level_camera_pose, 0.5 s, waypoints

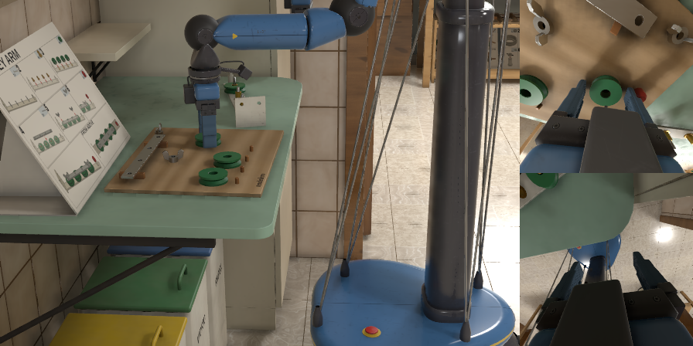R 101 466 2174, 0 100 0, 13 0 99, 94. L -126 571 1687, 0 100 0, -16 0 99, 72. Base. Camera 597, -1 36 93, 100 2 0
R525617794500600500513500599094 L468643672500600500484500599072 B500500500

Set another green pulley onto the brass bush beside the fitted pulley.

R525617793 L468643672500600500484500599049
